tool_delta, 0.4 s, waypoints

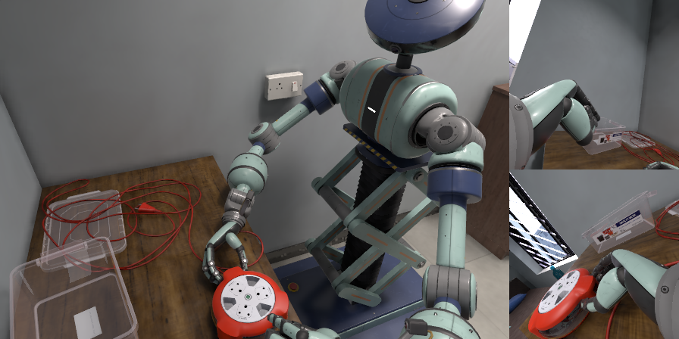R -53 672 535, 39 37 -85, -90 -6 -43, 49, tips 19 15 124, 21 78 126, 3 80 126, -13 73 122. L 33 484 296, -64 37 68, 71 62 33, 0, tips 21 -44 80, 18 -48 125, 6 -43 74, -10 -40 66. Camera 708, 0 57 82, 100 -1 0

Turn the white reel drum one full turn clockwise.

R502500501500500500486t502540488i499477494m501485497r501500500 L500500500t500500500i500500500m500500500r500500500
